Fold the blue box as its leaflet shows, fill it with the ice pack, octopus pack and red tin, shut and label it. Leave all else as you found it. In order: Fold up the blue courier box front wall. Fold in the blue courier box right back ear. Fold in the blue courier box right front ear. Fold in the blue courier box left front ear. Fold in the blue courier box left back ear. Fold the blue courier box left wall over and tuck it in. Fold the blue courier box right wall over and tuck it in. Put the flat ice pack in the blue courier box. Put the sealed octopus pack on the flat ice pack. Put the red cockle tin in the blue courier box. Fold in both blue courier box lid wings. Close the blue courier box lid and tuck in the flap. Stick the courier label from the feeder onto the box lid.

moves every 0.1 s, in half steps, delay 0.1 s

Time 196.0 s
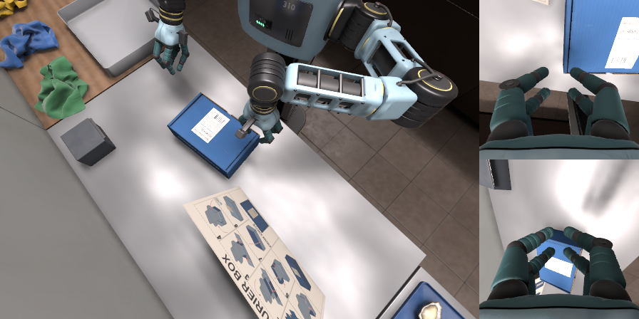C572 R443645373474591469553541574012t519486631i519514631m481514631r481485631e416606453 L510644315500600500423500564030t518523631i519477632m481477631r481523631e585600311

done
